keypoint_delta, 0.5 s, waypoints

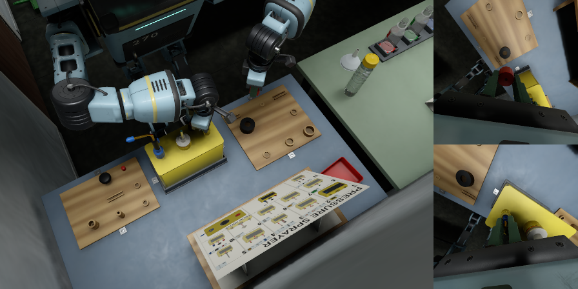R -38 914 467, 0 100 2, -28 2 -96, 11. L 115 849 566, -1 100 0, -23 0 -97, 31. Base. Camera 1141, 0 92 40, 100 0 0

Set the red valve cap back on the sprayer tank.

R500511500499499495501499504 L500500500502500507498500493 B500500500
